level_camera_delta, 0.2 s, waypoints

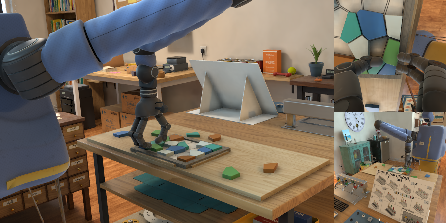R -84 457 1446, -1 100 -1, -74 -2 -67, 32, tips 0 -29 159, 15 26 160, -15 26 160. Camera 1341, -1 23 97, 100 6 0

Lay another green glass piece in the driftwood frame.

R500504499500500500498t500499500i500501500m500501500
